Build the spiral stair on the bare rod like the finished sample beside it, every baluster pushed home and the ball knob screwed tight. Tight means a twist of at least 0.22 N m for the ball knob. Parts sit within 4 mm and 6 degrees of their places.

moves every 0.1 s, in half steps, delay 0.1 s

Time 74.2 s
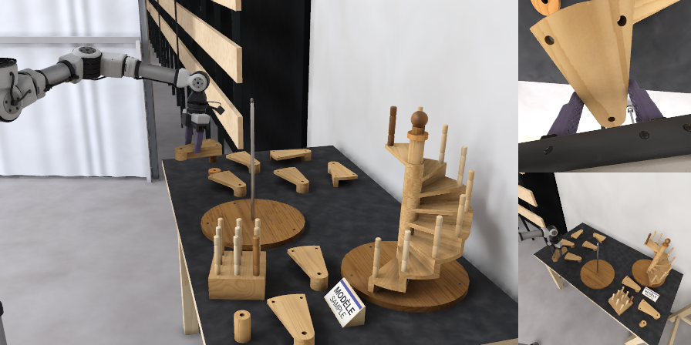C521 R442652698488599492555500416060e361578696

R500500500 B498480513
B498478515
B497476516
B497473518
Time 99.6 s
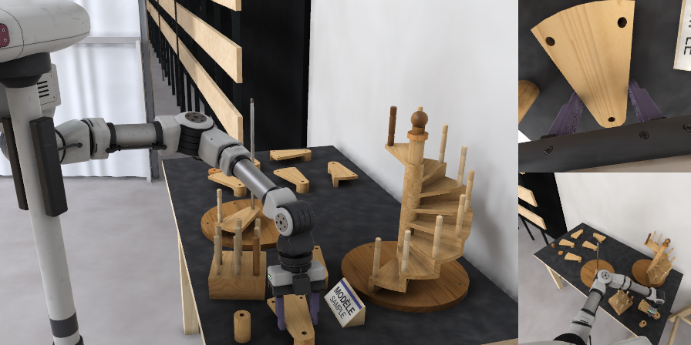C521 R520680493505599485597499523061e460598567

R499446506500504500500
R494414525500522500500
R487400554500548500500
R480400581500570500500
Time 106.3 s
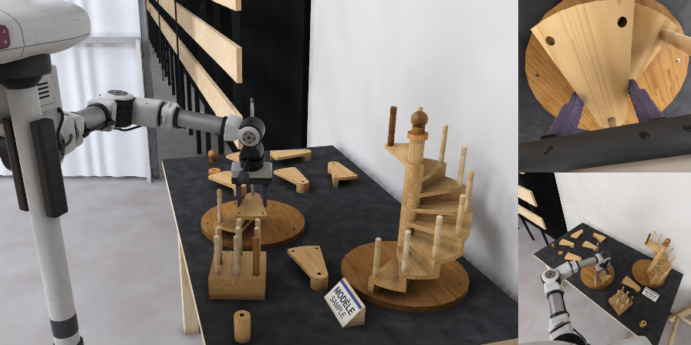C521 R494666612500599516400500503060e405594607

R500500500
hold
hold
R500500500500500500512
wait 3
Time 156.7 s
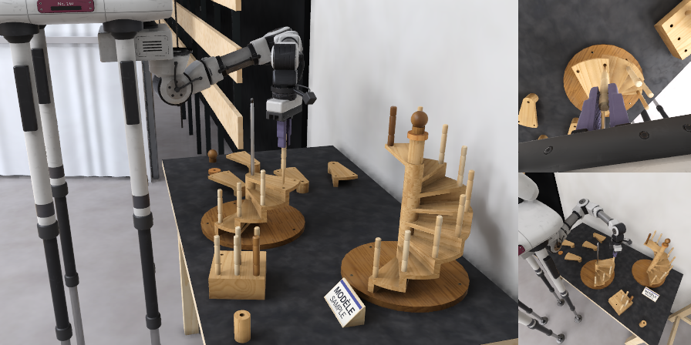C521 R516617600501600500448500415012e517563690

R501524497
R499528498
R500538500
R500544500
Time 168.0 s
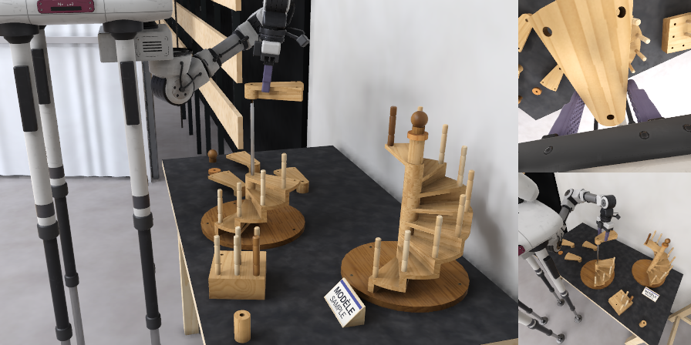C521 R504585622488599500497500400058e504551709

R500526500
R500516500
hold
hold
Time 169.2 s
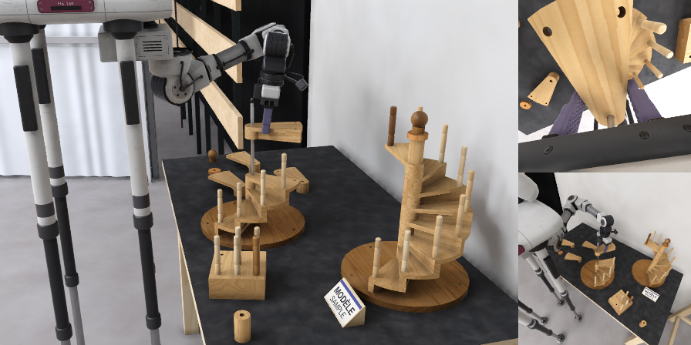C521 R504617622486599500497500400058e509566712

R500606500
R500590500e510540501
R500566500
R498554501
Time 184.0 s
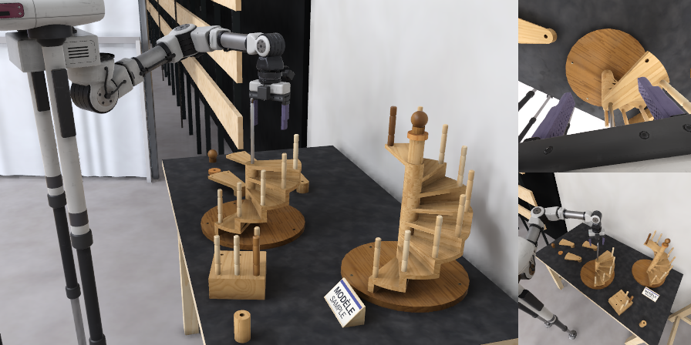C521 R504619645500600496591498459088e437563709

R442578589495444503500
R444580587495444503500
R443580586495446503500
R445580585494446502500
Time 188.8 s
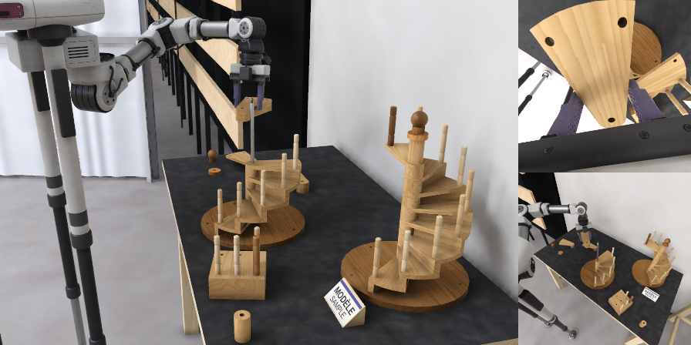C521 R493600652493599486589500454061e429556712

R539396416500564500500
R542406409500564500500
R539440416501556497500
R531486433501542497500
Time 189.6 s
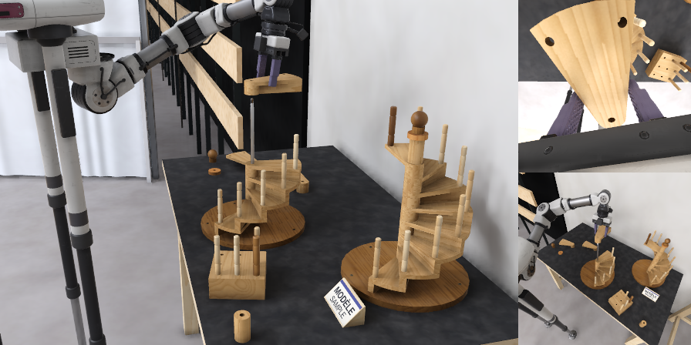C521 R504581628486599493547500412061e449552689

hold
hold
hold
R498508501
R498516501
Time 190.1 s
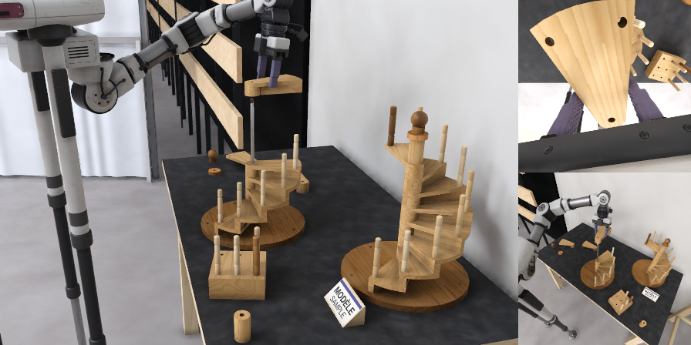C521 R504581627487599492547499412061e448552690

R500522500
R500524500
R499526498
R500526500
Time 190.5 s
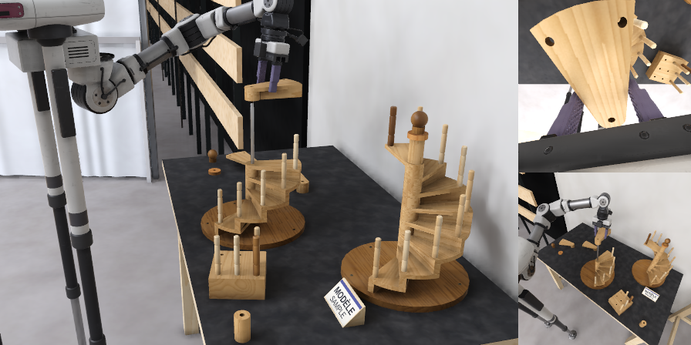C521 R504586628487599492547499412061e448554691

R500516500
hold
hold
hold
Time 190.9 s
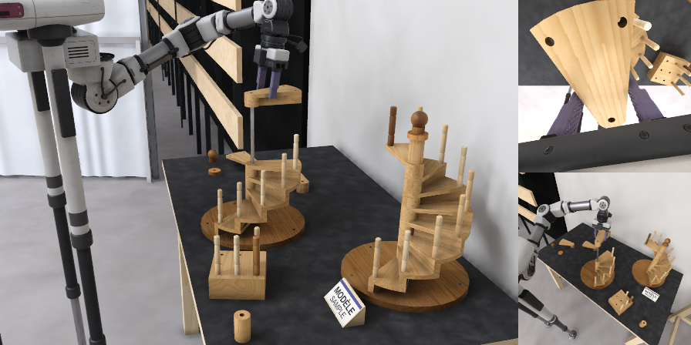C521 R504589627487599492547499412061e449555692

R500528500501502502500
R500562500
R500592500
R500602500
R498608501
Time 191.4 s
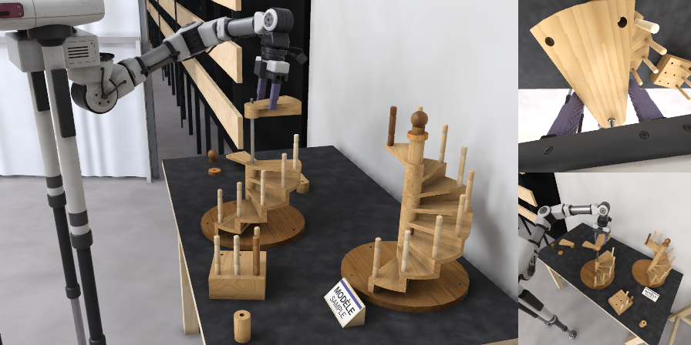C521 R504602627486599493546500411061e450562695

R500608500e506558520
R500602500
R500590500500500500500
R500568500
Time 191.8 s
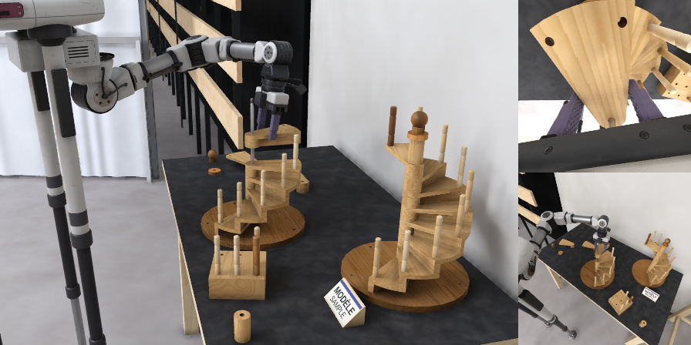C521 R504623628486599493546500411061e451573698

R500546500
R500524500
hold
hold
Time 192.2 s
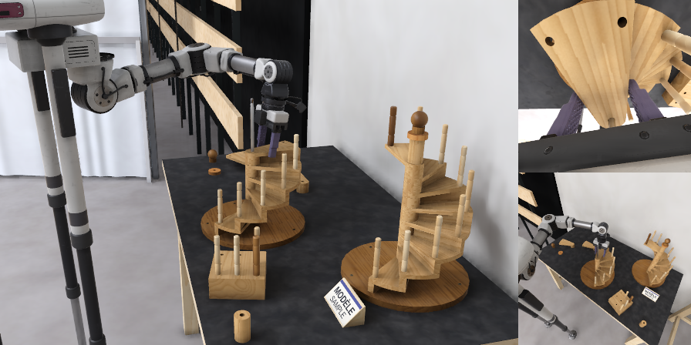C521 R504631628486599493546500411061e451576698

hold
R498502501500500500512
hold
hold
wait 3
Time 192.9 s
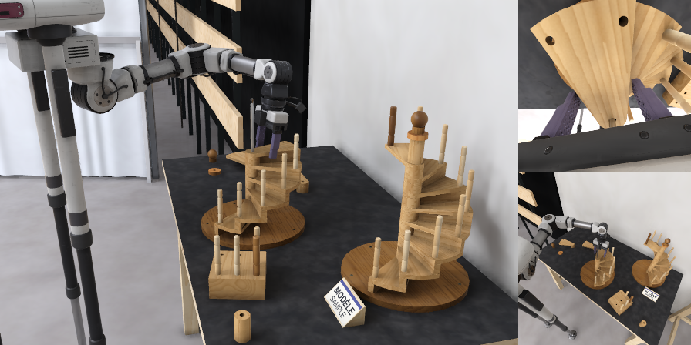C521 R504631628486599493546500411073e451576698

R502494499
R506462494
R512428485
R533412455501500497500
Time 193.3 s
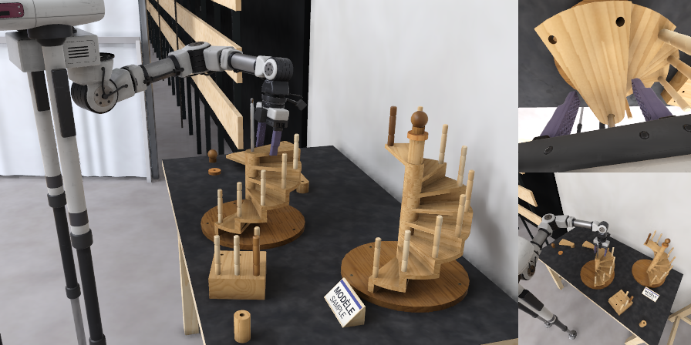C521 R505625627486599493546500411073e452572697

R556420424502500496500
R573430402502500496500
R571438396502500496500
R555450385503500493500
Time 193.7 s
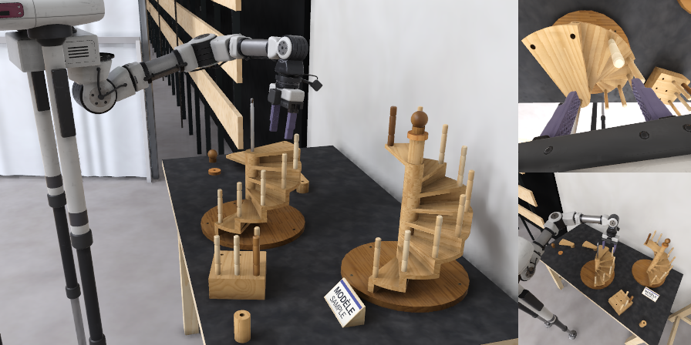C521 R518610609488599494546500411073e461566676

R532466375503500493500
R500492370503500493500
R471514372503500493500
R443534380503500493500
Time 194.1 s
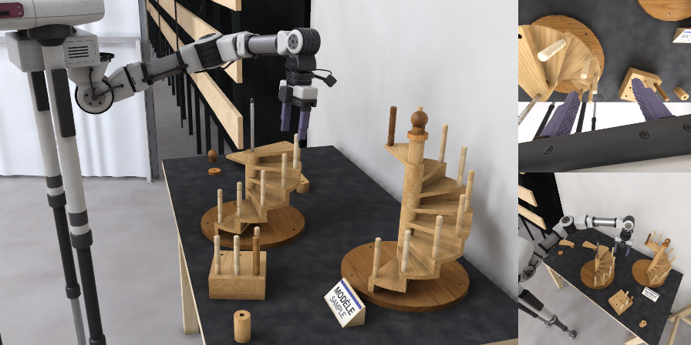C521 R519606584492600496546500411073e466564655

R428546390503500493500
R419554398501500494500
R416556401500500496500
R416556404501500497500
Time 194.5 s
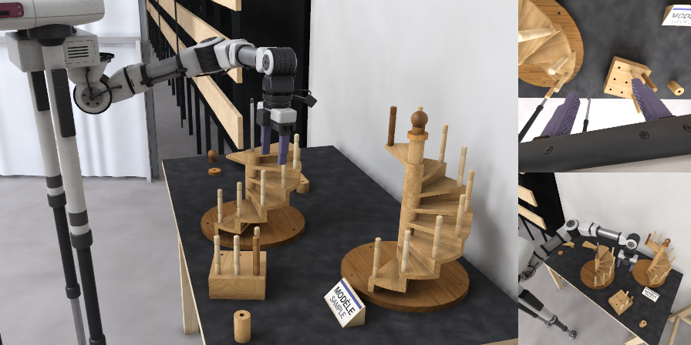C521 R504616563496600497546500411073e467565646

R416554404502500496500
R413556404502500496500e502524432
R414556405501500494500
R417558406
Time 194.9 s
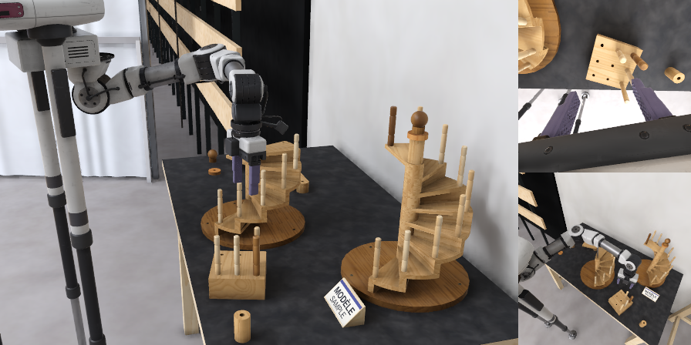C521 R487628544499600499547500412073e468569632

R424560413501500497500
R445566440501500497500
R472564470
R492544491
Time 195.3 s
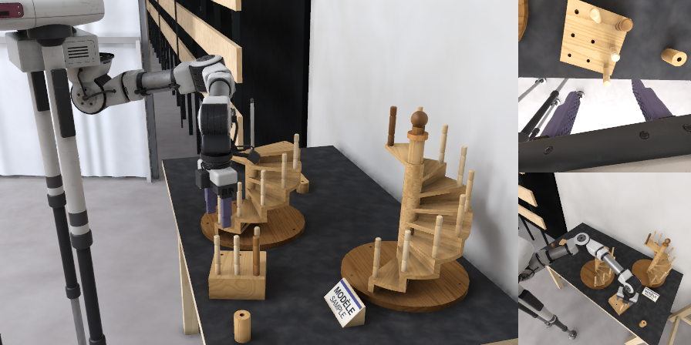C521 R475640531501600500547499412073e467575621

hold
hold
hold
R500528500500500500462
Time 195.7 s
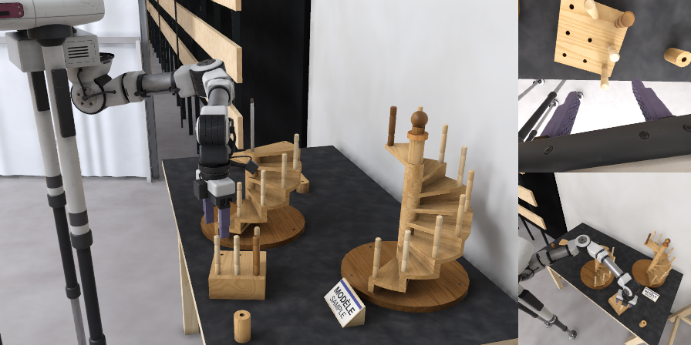C521 R475642531501600499547499412073e467576620

R500556500
R498570501
R500558500
R500534500
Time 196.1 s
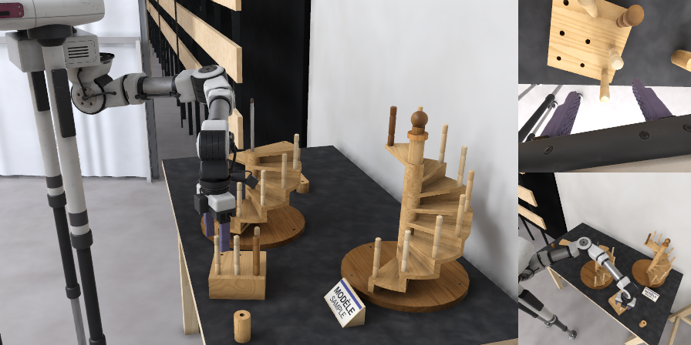C521 R475654531500600499547499412061e467581620

hold
R500500500
hold
hold
hold
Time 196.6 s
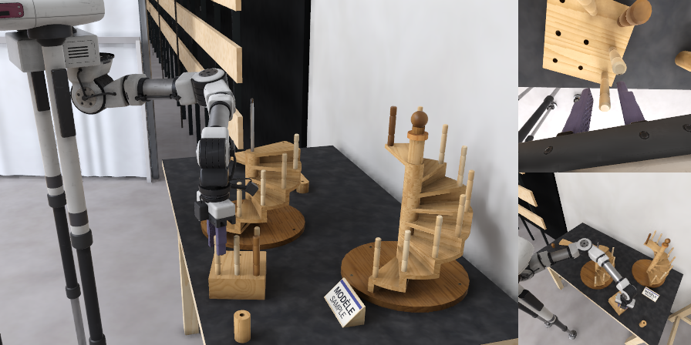C521 R475655531501600499547499412035e467582619

hold
R500500500500500500466
hold
hold
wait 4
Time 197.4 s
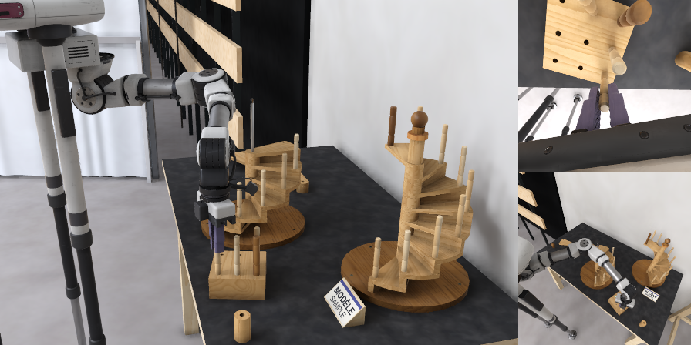C521 R475655531501600499547499412012e467582619

hold
R500478500
R500440500
R502404511
R504386528
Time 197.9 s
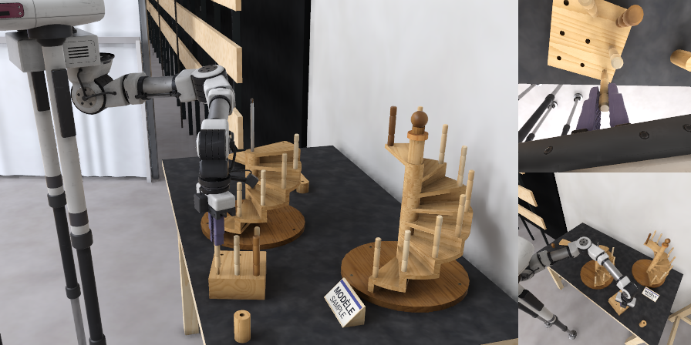C521 R475645531501600499547499412012e467577621

R510390560
R516408592
R521424615
R522432624
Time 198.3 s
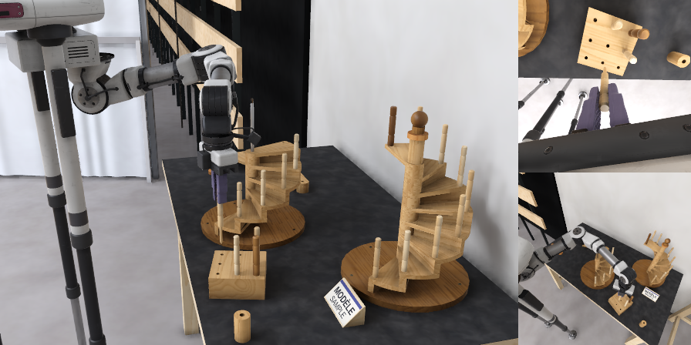C521 R478626547501600499547498412012e467566637

R523432625
R526434623
R533436623e476478608
R540440624
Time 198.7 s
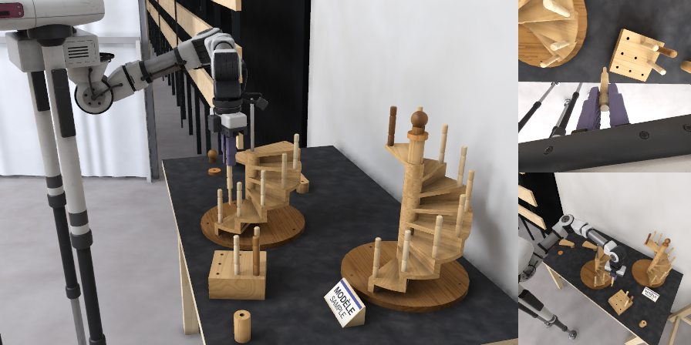C521 R483613572501600499547499411012e463559660

R551444622
R560448618
R570456614
R580462611
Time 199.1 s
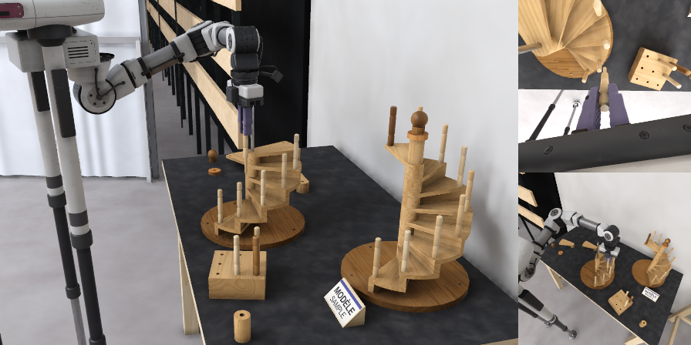C521 R494602595501600499546499411012e457556677

R589466607
R594470604
R596474600e497510514
R595476598
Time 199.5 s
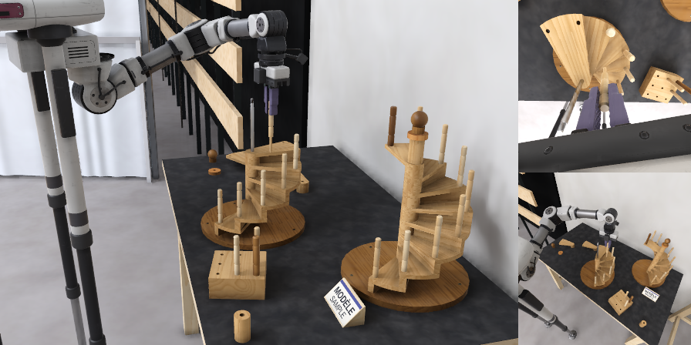C521 R512596616500600499546499411012e455557684

R583492582
R558518558
R531530530
R514520510
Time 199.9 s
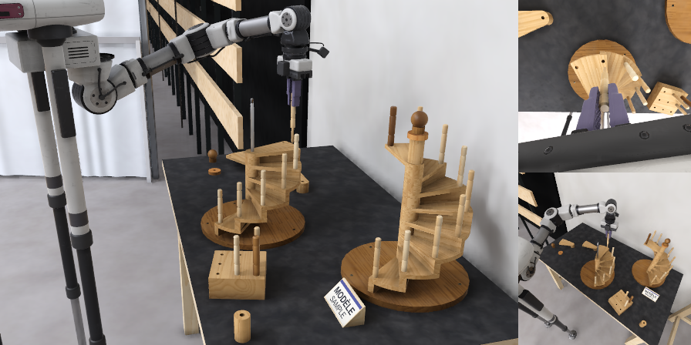C521 R524597629500600500546499411012e456560684

R504506502
hold
hold
R501508497
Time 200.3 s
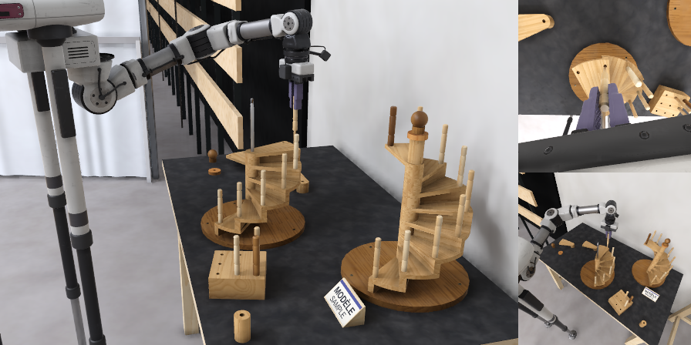C521 R525598630501600500546499411012e456560684

R501518497502500499500
R499526498
R499528498
R500536500
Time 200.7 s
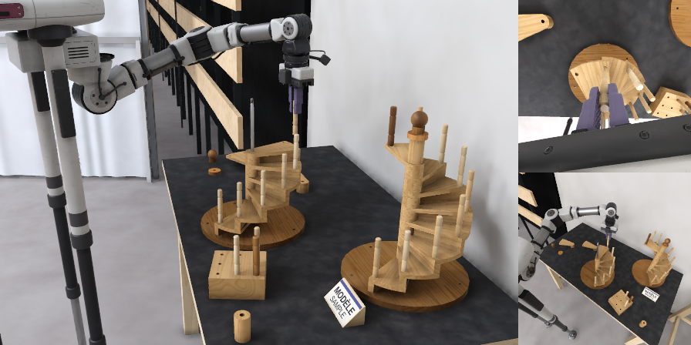C521 R525602629501600501547500411012e456562685

R500544500
R500544500
R500534500
R500524500
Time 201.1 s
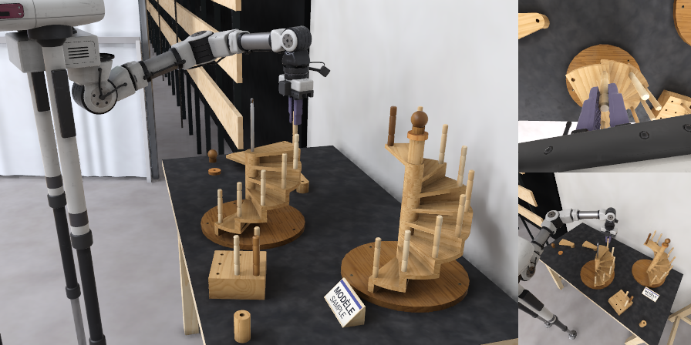C521 R525610629501600500547500411012e456566686

R500518500
R500512500
hold
hold
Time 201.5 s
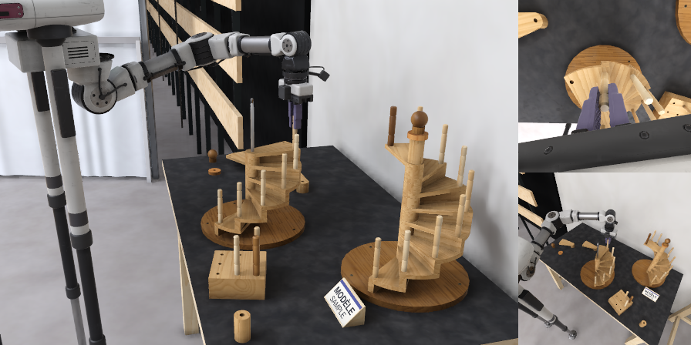C521 R525612629502600501547500411012e456567687

R500506500499500503540
R500506500501500502540
R500506500500500500540
R500506500500500500540
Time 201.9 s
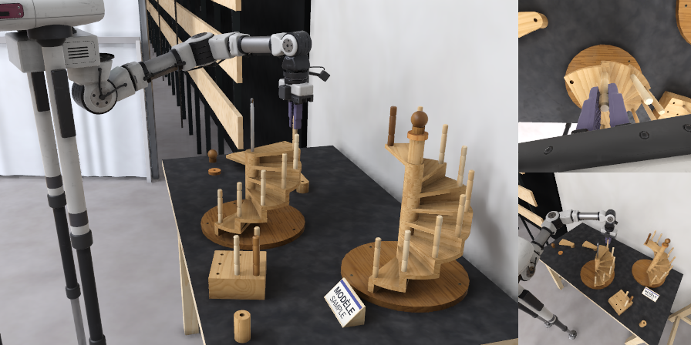C521 R525612629502600501547500412012e456566687

R500506500498500501540
R502502499500500500540
R500498500500500500540
R500498500500500500537
